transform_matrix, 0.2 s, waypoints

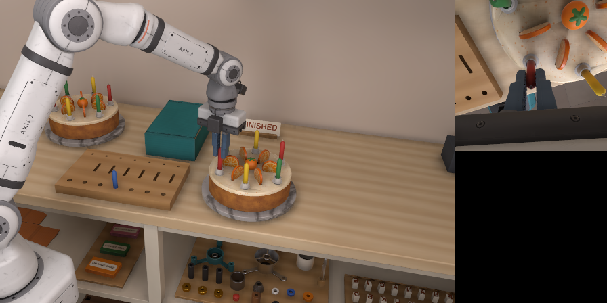R 528 -286 145, 0 0 -100, -6 -100 0, 11. Base. Camera -398 -674 752, 80 32 -52, 39 -92 4
matrix: 0.998 -0.062 -0.003 0.528 -0.062 -0.998 -0.002 -0.286 -0.003 0.002 -1.000 0.145; gripper: 0.011
base: 0.000 0.000 0.000

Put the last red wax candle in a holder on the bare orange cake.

matrix: 0.998 -0.062 -0.002 0.528 -0.062 -0.998 -0.001 -0.286 -0.002 0.001 -1.000 0.139; gripper: 0.000
